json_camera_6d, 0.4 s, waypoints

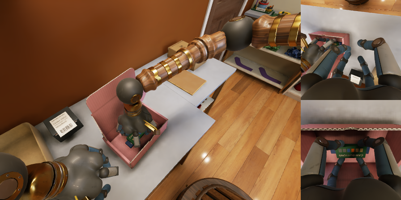R -59 153 639, 1 64 77, -100 8 -5, 65, tips 0 -41 179, 42 -1 178, -1 43 178, -45 1 178. L -134 217 415, 23 39 89, 11 90 -43, 35, tips 0 42 181, 13 0 179, 0 -13 179, -49 1 183. Base. Camera 623, -1 -64 -77
{"right": {"position": [-0.059, 0.153, 0.639], "rotation": [0.093, 0.765, -0.638, -0.996, 0.079, -0.050], "gripper": 0.065, "thumb": [0.000, -0.041, 0.179], "index": [0.042, -0.001, 0.178], "middle": [-0.001, 0.043, 0.178], "ring": [-0.045, 0.001, 0.178]}, "left": {"position": [-0.134, 0.217, 0.415], "rotation": [0.966, -0.196, -0.168, 0.107, 0.898, -0.427], "gripper": 0.035, "thumb": [0.000, 0.042, 0.181], "index": [0.013, 0.000, 0.179], "middle": [0.000, -0.013, 0.179], "ring": [-0.049, 0.001, 0.183]}, "base": [0.000, 0.000, 0.000]}

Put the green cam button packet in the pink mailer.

{"right": {"position": [-0.059, 0.153, 0.639], "rotation": [0.092, 0.765, -0.638, -0.996, 0.078, -0.050], "gripper": 0.073, "thumb": [0.000, -0.048, 0.179], "index": [0.048, -0.001, 0.178], "middle": [-0.001, 0.049, 0.179], "ring": [-0.051, 0.000, 0.179]}, "left": {"position": [-0.134, 0.217, 0.415], "rotation": [0.966, -0.196, -0.168, 0.108, 0.898, -0.427], "gripper": 0.034, "thumb": [0.000, 0.042, 0.181], "index": [0.013, 0.000, 0.179], "middle": [0.000, -0.012, 0.179], "ring": [-0.049, 0.001, 0.183]}, "base": [0.000, 0.000, 0.000]}
